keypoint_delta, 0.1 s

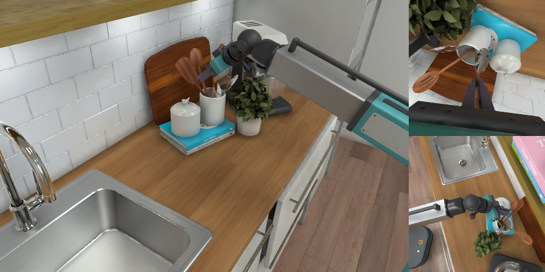R 9 442 1081, -49 65 58, -62 21 -76, 10. Camera 692, 1 55 84, 100 -3 0

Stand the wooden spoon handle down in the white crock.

R499506500495501494506498508
